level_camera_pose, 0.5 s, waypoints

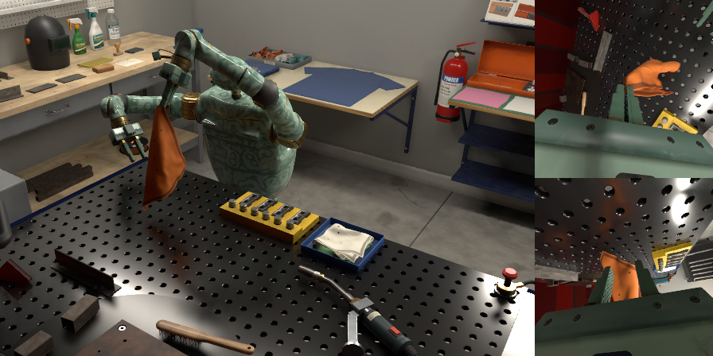R -459 876 1813, 49 69 -54, 73 2 69, 36. L -318 615 1660, -37 83 -41, 33 53 78, 3. Base. Camera 1026, 0 47 88, 100 -1 0
R385719703549569446573502569036 L421654665463583459533553578003 B500500500

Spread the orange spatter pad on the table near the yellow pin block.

R398715702534566433587504549036 L424655663474583451514553584000
